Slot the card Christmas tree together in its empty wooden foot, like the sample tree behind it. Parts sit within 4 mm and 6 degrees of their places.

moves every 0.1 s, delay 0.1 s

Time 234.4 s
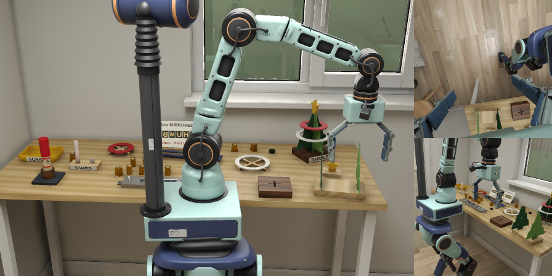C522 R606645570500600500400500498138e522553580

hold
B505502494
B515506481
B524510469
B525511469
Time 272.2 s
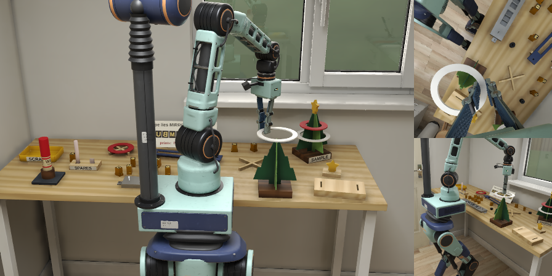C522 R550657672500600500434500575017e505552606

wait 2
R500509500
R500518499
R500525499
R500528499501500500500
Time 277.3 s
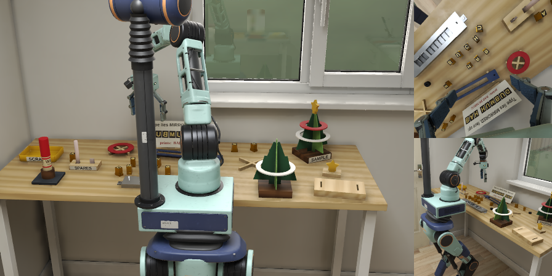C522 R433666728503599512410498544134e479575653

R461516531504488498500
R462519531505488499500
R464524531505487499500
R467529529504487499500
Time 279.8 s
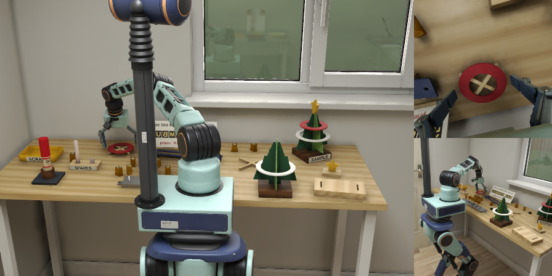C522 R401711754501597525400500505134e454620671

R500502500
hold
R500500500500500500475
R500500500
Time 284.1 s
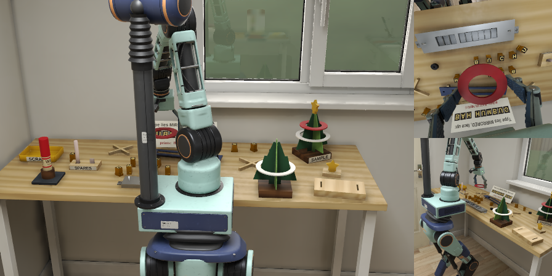C522 R460672697498597525400499494115e482553612

R543487473499498499500
R544487474499498499500
R546487475499498499500
R546488476499498499500
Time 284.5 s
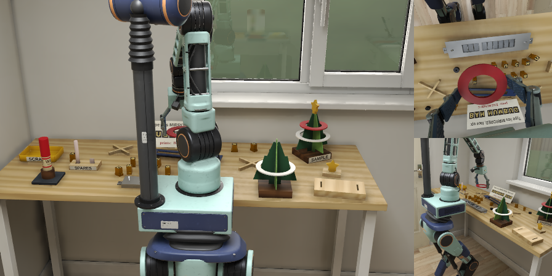C522 R479666685497597525400500490115e494550596

R547488477499498499500
R548489478499498499500
R548489480499498499500
R549490481499498499500e516504474
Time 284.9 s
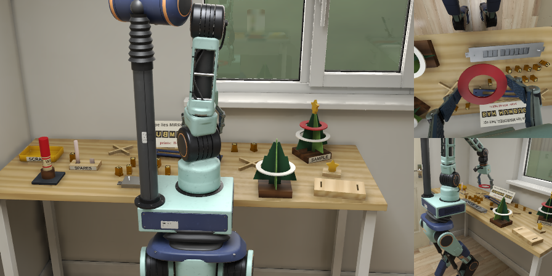C522 R499662675496597524401500487115e502551582

R550490482500498499500e515505477
R550491483500498499500
R550491485499498499500
R551492486499498499500
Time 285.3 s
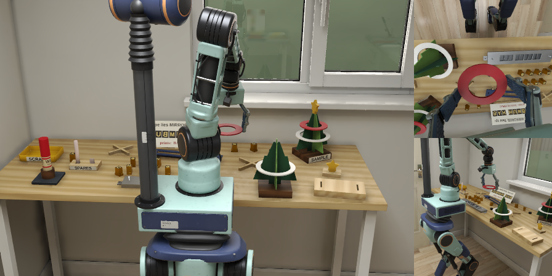C522 R521658667495597524402499483115e507553573

R553493487
R553494489500499499500
R553496491499498498500e504498513
R551499492499499498500
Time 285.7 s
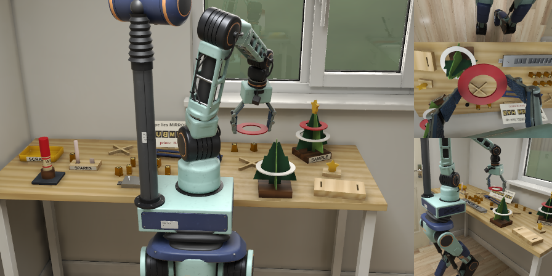C522 R543655662494597524402499480115e509553574

R549501494e506497522
R537505497e508499519
R523509500e508500514
R512510501e506500509
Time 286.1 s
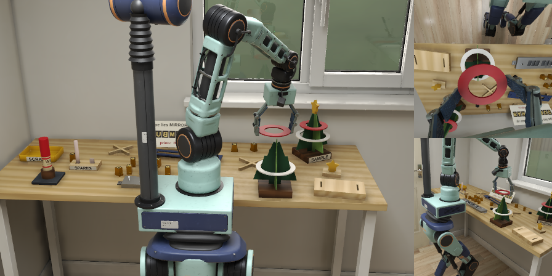C522 R560658660494597524402499480115e513553582

R505508501500500499500e504500505
R502505500
R500502500
hold
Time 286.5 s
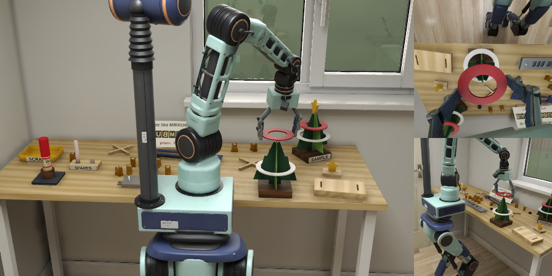C522 R561660660495597524402500480115e514553583

hold
hold
R500508500
R500516501
R500522501501499500500
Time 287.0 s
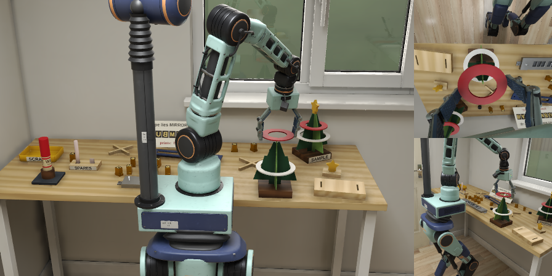C522 R561663660495597523402500480115e517553583

R500524501
R499526500
R500527500
R500521500
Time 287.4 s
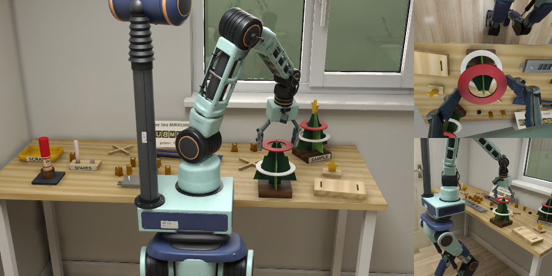C522 R560674660495597524402500479115e526556583

R500515500
R500510500
R500506500
hold
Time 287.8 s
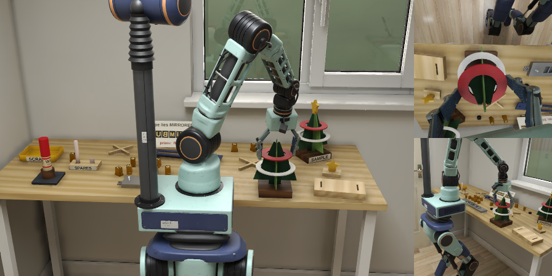C522 R561680660495597524402500479115e529558584

hold
R500500500
hold
R500500500500500500517
hold
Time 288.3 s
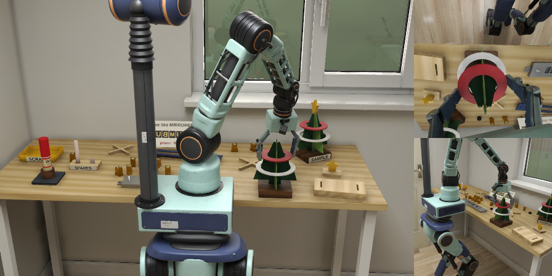C522 R561681660495597524402500479115e530558584

hold
hold
hold
hold
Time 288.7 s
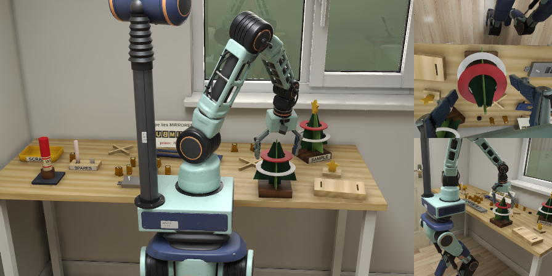C522 R561681660495597524402500479132e529558584

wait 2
R500489500
R500477501e481493499
R503467505500498500500e480492501
R507464513499495500500e490496502
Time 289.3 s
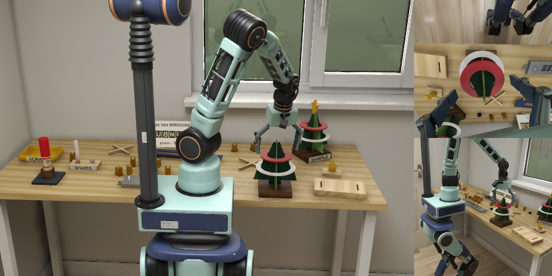C522 R561672661495597524402501478132e523555584

R515469523498490499500
R523478531497485498500
R530487535497483497500
R532495533497482497460
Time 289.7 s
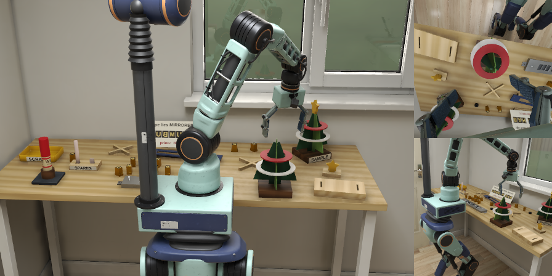C522 R571661673493598519409502459132e535561588

R534501529497482496460
R537505527497482496460
R538509524497482496460e533529528
R539511521497482496460e528529528
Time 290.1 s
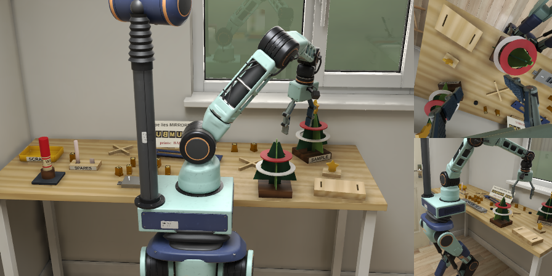C522 R586663685493599512424503435096e553574599

R540514518498482496460e526531527
R541517515498482496460e523532526
R541519512497482496460
R540521509497482496469
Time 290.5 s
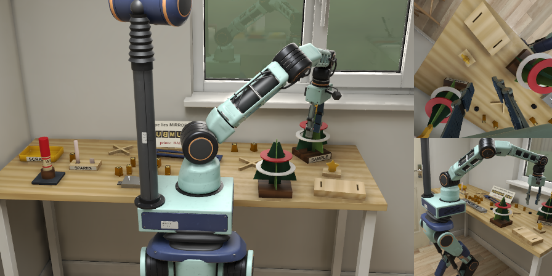C522 R604670692495600506445502417038e564589612

R538525505498483496500
R536529502498483496500
R529531501498486496500
R520530501499491497500
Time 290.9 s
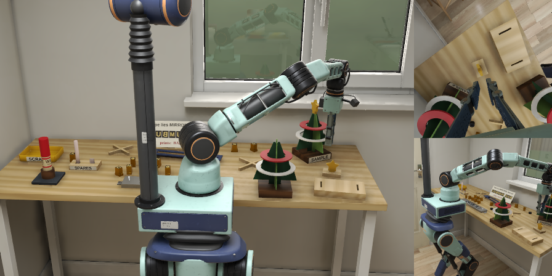C522 R618683694498600501467500406021e570603621

R512524499500495498500
R506517500
R502510500
R500506500
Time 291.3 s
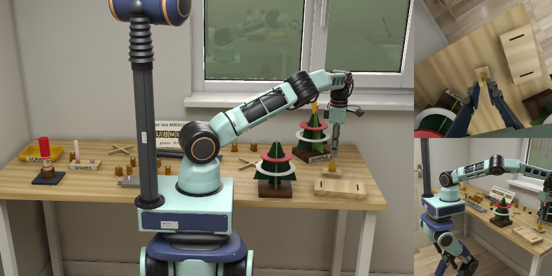C522 R622691693500600500471500404021e572608622

hold
R500501500
hold
hold
R499506500
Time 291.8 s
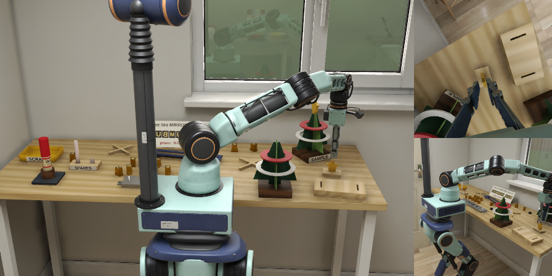C522 R622692693500600501471501404021e572608621

R497512499
R498517499
R499519500e502505503
R499519500
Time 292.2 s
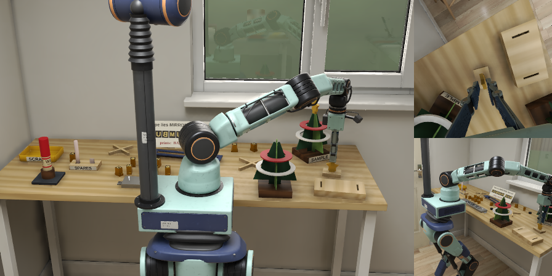C522 R621698693500600500471500404021e573610621

R500516500500499500500
R501511499
R500506500500500500500
R500503500
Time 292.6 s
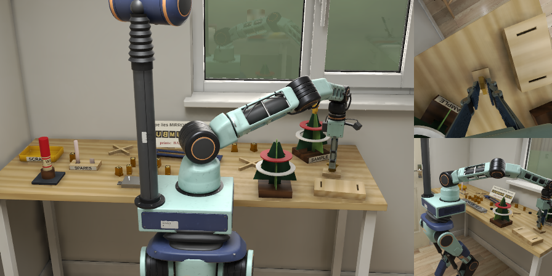C522 R621704693500600500471500404021e574612622

R500501500
hold
R500500500500500500486
hold
hold
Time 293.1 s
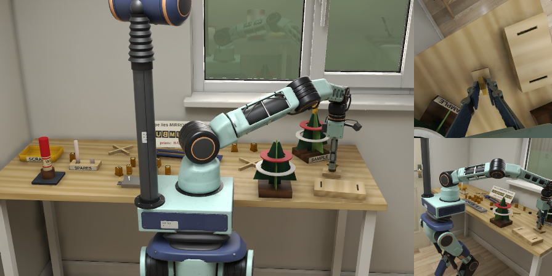C522 R621704693500600500471500404018e574612622

hold
hold
hold
R500500500500500500497
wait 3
R500500500500500500497
R500500500500500500497
R500500500500500500497
R500500500500500500497
R500495500500500500497
R500487500500500500497
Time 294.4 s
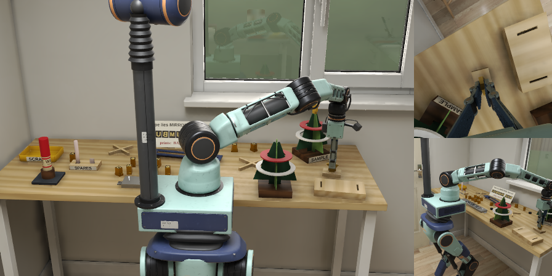C522 R621704693500600500471500404010e574612622

R499477500500501500497
R497469499500502500497
R493463496500506500497
R486460492500511500500
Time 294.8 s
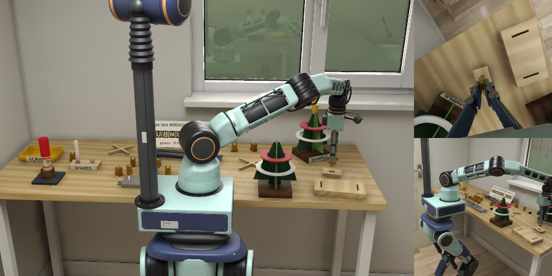C522 R620693693500600500469500405010e572605619

R481462489500516500500
R479467489500518501500e486468487
R479472488500518501500
R477473487499518501500
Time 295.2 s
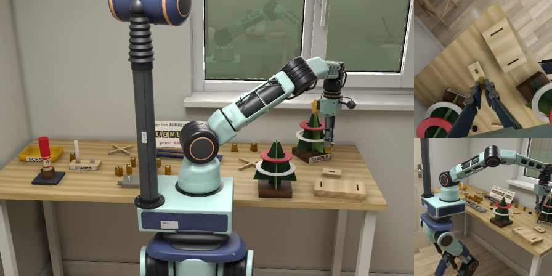C522 R612677688500600501447501415010e565590612

R475473487499518501500
R475475487500518501500
R475477486500519501500
R474477485500519501500
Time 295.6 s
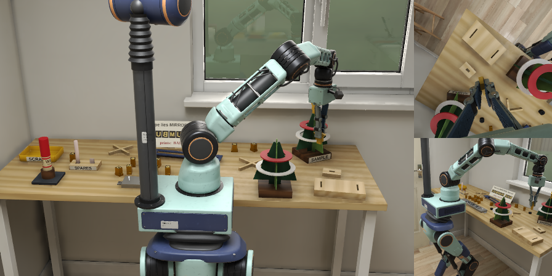C522 R601666682501600501426501433010e557578605

R473478486500518501500
R473479486500518501500e472474490
R473480485499518501500
R472480485499518501500
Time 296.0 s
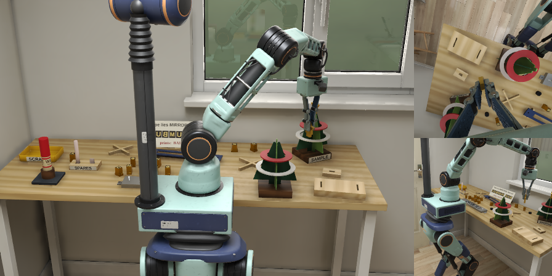C522 R589656676500600501410501457010e544566600

R471482485500518501500
R471483484500519500500
R470484483500518500500
R468485483500518501500
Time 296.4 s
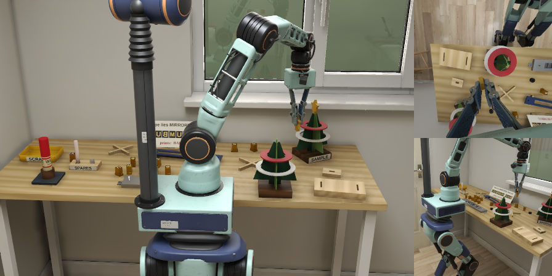C522 R577648669501600501401501484010e527557595

R468490483499516501500e452484500
R468496483499512501497e449487504
R475504486499507501500
R486512492500503501500
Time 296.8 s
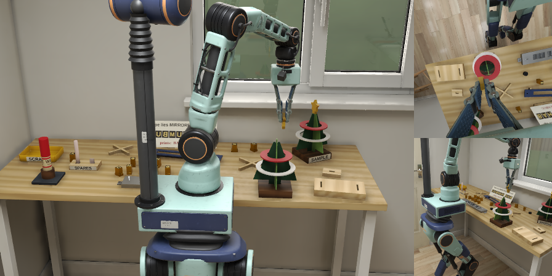C522 R563645662501600501400501505010e507551596

R496514497500501501500
R500511499
R500506500500500500497
hold
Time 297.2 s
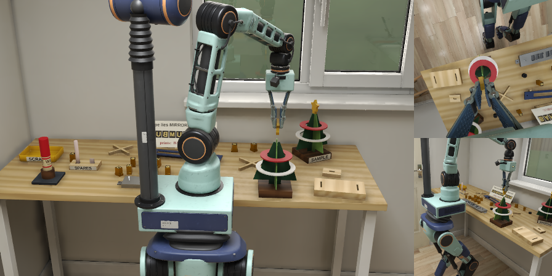C522 R561650660500600500400500507010e507551596

R500500500500500500497
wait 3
R500501500
R500502499
R500503498500500501500
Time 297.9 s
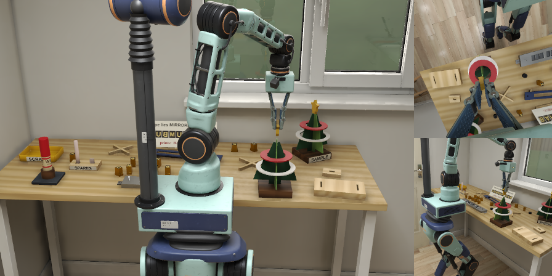C522 R561650660500600500400500507010e507551596

R500503499
R500504500
R500505500
R500505500
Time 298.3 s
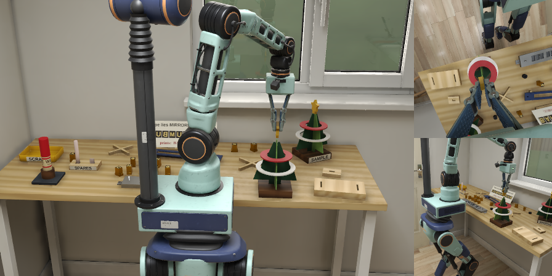C522 R561652660499600500400499507010e509551596

R500505500
R500505500
R500505500
R500505500
